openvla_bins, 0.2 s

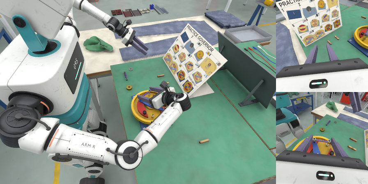R 43 5 830, -54 -14 83, 76 -50 41, 81. L 52 -274 991, 77 53 35, -22 74 -63, 39. Base. Camera 735, 0 -65 -76

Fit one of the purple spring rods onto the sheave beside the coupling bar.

128 130 130 128 128 128 142 128 128 128 128 128 128 78 128 128 128
